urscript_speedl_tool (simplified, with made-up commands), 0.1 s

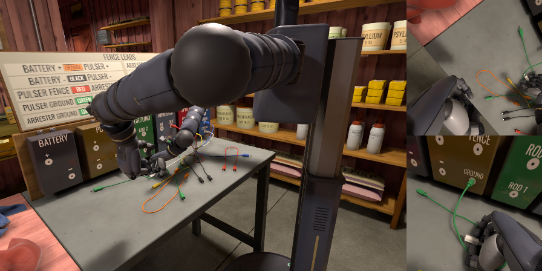R -223 474 877, -27 91 -32, -76 0 65, 7, tips 18 30 106, 18 61 108, 6 43 74, -10 40 66, -22 39 60. L -163 277 608, 48 48 73, 38 -87 32, 17, tips 17 -25 107, 17 -69 108, 7 -44 75, -10 -41 66, -21 -39 59. Base. Camera 471, -1 31 95, 100 2 0

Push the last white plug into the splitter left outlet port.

right: speedl(in_tool([0.000, 0.000, 0.000, 0.00, 0.00, 0.00]), a=5)
right: rq_move(249)
right: set_thumb([-0.004, 0.010, 0.000])
right: set_index([0.002, -0.014, 0.000])
right: set_middle([0.000, 0.000, 0.000])
right: set_ring([0.000, 0.000, 0.000])
right: set_little([0.000, 0.000, 0.000])
left: speedl(in_tool([0.000, 0.000, 0.000, 0.00, 0.00, 0.00]), a=5)
left: rq_move(211)
left: set_thumb([0.000, 0.000, 0.000])
left: set_index([0.000, 0.000, 0.000])
left: set_middle([0.000, 0.000, 0.000])
left: set_ring([0.000, 0.000, 0.000])
left: set_little([0.000, 0.000, 0.000])
set_base([0.000, 0.000, 0.00])
